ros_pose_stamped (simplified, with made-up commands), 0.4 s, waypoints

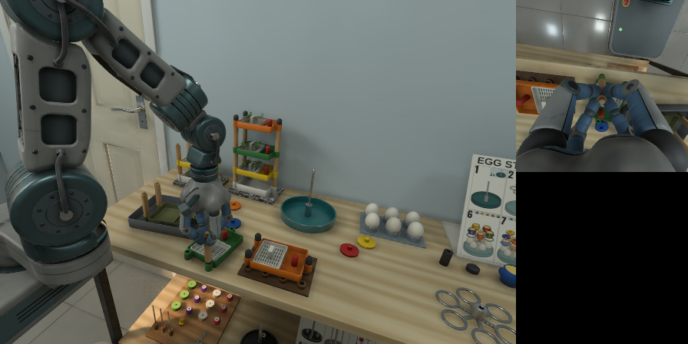R 265 -279 106, 0 0 -100, 60 80 0, 13, tips 0 -16 156, 16 0 157, 0 16 157, -16 0 157. Base. Camera -196 -565 529, 85 30 -42, 35 -93 4
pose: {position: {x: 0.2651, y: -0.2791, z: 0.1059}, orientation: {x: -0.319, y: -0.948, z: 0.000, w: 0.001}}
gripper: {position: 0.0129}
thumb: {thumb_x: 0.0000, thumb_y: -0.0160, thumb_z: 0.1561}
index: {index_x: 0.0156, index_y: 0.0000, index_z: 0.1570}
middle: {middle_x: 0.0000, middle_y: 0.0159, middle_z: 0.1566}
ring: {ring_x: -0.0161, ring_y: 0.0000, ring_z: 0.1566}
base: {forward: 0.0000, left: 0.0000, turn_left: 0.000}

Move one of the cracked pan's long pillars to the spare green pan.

pose: {position: {x: 0.2654, y: -0.2793, z: 0.0963}, orientation: {x: -0.315, y: -0.949, z: -0.001, w: -0.001}}
gripper: {position: 0.0000}
thumb: {thumb_x: 0.0000, thumb_y: -0.0084, thumb_z: 0.1523}
index: {index_x: 0.0017, index_y: 0.0000, index_z: 0.1495}
middle: {middle_x: 0.0000, middle_y: 0.0029, middle_z: 0.1492}
ring: {ring_x: -0.0031, ring_y: 0.0000, ring_z: 0.1497}
base: {forward: 0.0001, left: 0.0000, turn_left: 0.001}
